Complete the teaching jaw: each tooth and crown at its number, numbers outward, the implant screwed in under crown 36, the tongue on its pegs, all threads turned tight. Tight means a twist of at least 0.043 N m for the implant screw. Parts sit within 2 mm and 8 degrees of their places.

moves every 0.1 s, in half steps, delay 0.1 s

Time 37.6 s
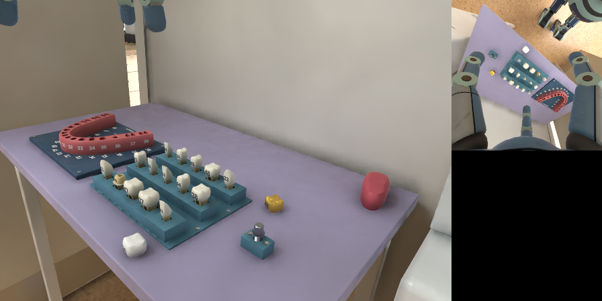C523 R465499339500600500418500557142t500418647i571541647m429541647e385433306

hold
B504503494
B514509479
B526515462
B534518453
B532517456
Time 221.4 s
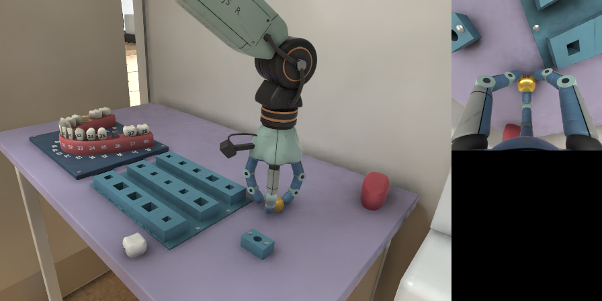C523 R522576374501600500515500599034t500480647i518510647m470517647e452471347

hold
Rm505497500
Rt500502500i497499499m506497499
Rt500503499i496498498m507497498
Rt500504499i495497498m507496498
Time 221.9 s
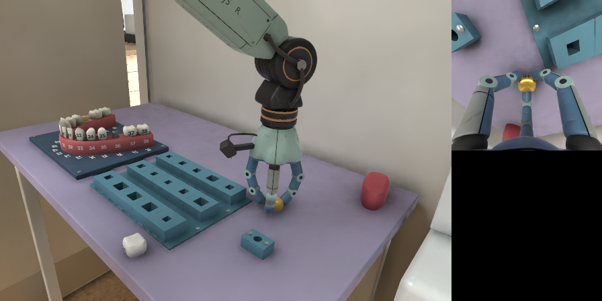C523 R522576374501600500515500599029t500482647i516509647m474515647e452471347

Ri494497498
Rt500504498i493498497
R500498500
R500486500
R500470500
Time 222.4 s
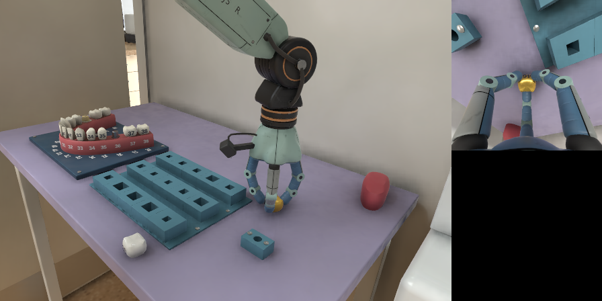C523 R522574374500600500515500599028t500483647i515508647m474515647e451471347

R499450501500504500500
R494434503500510500500
R483426512500512500500
R468428525500512500500
R447442538500514500500
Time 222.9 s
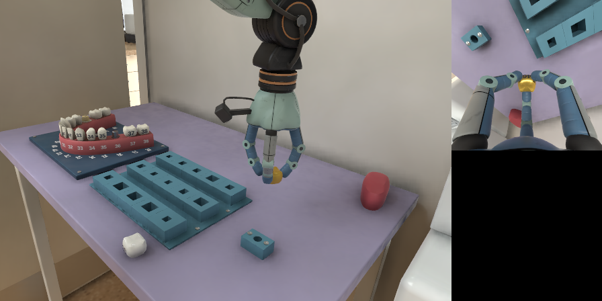C523 R518557377501600500523500597028t500483647i515508646m473515648e444462346

R432462548500516500500
R419482558499514501500
R414496564500514503500
R414502564501514501500
R412502563500514500500
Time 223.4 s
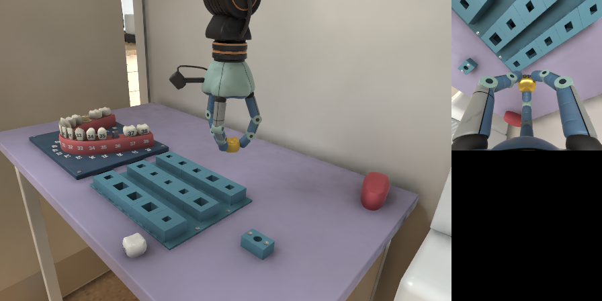C523 R497553392501600500536500593028t500483647i515508646m473515648e431453349

R412500563500514500500
R412502563501514501500
R414502564501514501500
R411502564500514503500
R411502564500514503500
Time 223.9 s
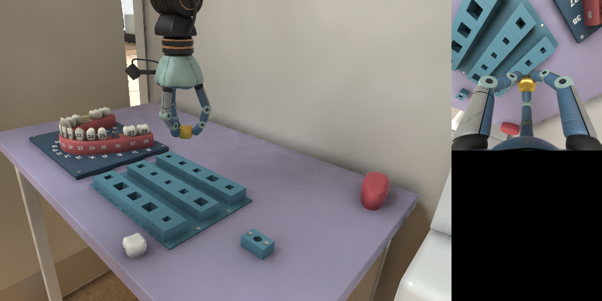C523 R472553409501600500549500587028t500483647i515508646m473515648e421450353

R412502563501514501500
R412502563501514501500
R411502564501514501500
R412502565501514501500
R414502564501514501500
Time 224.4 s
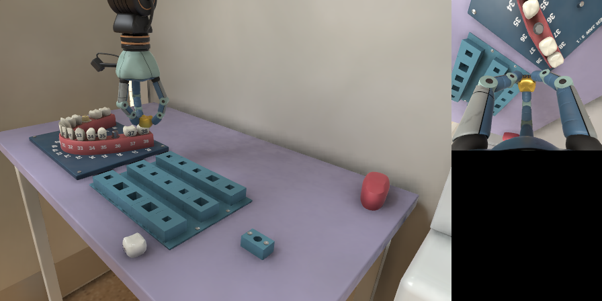C523 R448554427501600500560499580028t500483647i515508646m473515648e413450359

R414502564501514501500
R414504564501514501500
R411504564500514500500
R412502563500514500500
R414502564501514501500
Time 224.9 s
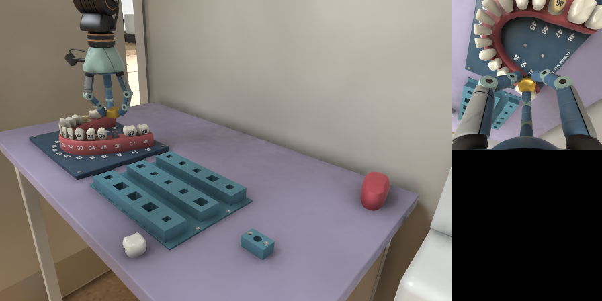C523 R424554444502600500570499571028t500483647i515508646m473515648e405454369

R416502561501514501500
R426502554501514501500
R437502545501514501500
R451502536501514501500
R465500525501512501500
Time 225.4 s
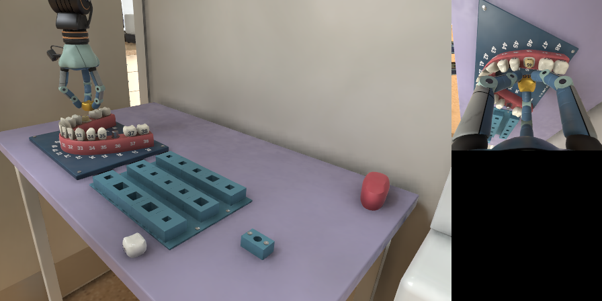C523 R405555458501600500579499561028t500483647i515509646m473515648e399460378

R482500513501508501500
hold
R500500500
hold
hold
R500508500
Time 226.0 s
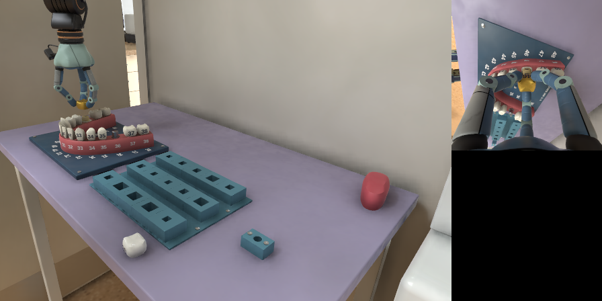C523 R403555459500600501581499558028t500483647i515509646m473515648e398461379

R501518499500498500500
R501522499
R500520500
R500520500
R500520500
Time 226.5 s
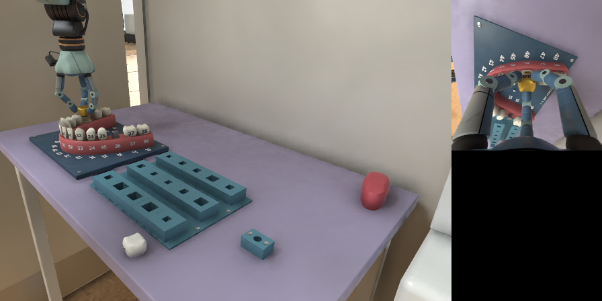C523 R403560459500600501581499559028t500483647i515509646m473515648e398462381

R500518500
R500516500
R500510500
hold
hold
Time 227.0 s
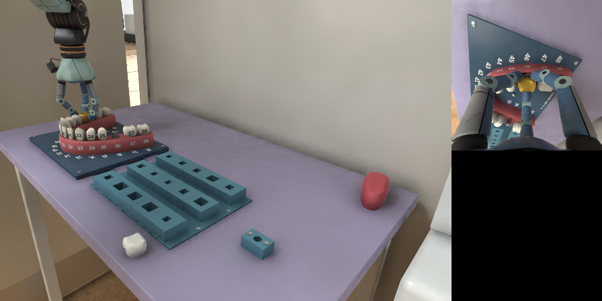C523 R403564459500600500581499559028t500483646i515509646m473515648e398464382

Rt500496499i503502499m495503500
hold
hold
Rt500494500i504502500m495503500
Rt500496501i505503501
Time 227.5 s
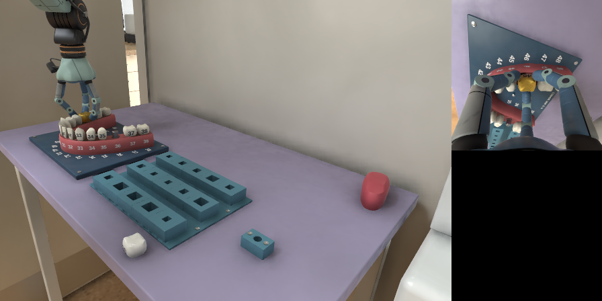C523 R403564459500600501581499559037t500478646i518510645m468518648e398464382

Ri503502501m497502499
Rm499501499
hold
hold
R500484500
R500468500500498500500
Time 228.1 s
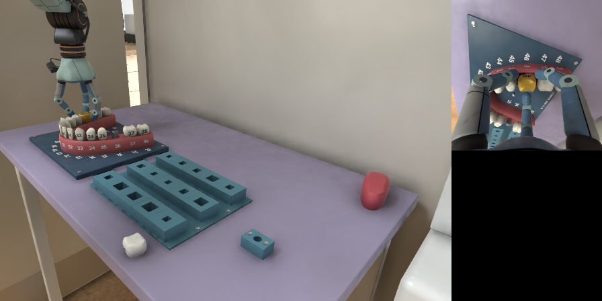C523 R403562459500600500581499559043t500475646i521512646m466520647e398463381

R503456494500496500500
R508454483500492500500
R520464461500486500500
R531480441499482499500
R542490427499480499500
